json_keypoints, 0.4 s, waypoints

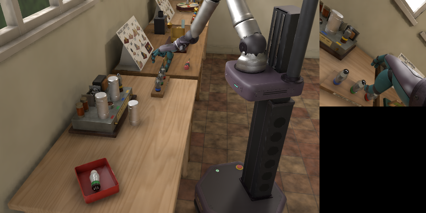R 406 -398 968, 29 -16 -94, 88 -33 33, 65, tips 15 7 124, 23 87 125, 6 87 125, -10 40 66, -21 39 59. Base. Camera 678 1141 1641, -14 -84 -53, -98 18 -2
{"arm": {"points": [370.4, -379.2, 1081.0, 367.9, -383.9, 953.7, 443.3, -412.2, 982.0], "thumb": [14.8, 6.6, 124.3], "index": [23.1, 86.8, 125.3], "middle": [6.1, 87.2, 125.4], "ring": [-9.7, 40.1, 65.8], "little": [-21.3, 39.2, 59.3]}, "base": [0.0, 0.0, 0.000]}

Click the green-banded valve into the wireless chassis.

{"arm": {"points": [366.6, -386.2, 1065.3, 364.2, -391.8, 938.0, 439.4, -420.4, 966.5], "thumb": [14.9, 6.7, 124.3], "index": [23.1, 86.9, 125.3], "middle": [6.0, 87.1, 125.5], "ring": [-9.8, 40.8, 65.0], "little": [-21.0, 39.2, 59.3]}, "base": [-0.2, -0.1, 0.000]}
